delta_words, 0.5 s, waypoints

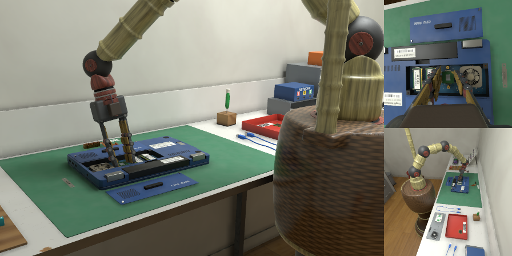R -197 406 1108, 25 96 -14, -79 12 -60, 37. Base. Camera 448, 1 27 96, 100 -2 0

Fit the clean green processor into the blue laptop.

R left 2 up 24 near 1 tipaway 1 cw 5 open 24 B500500500
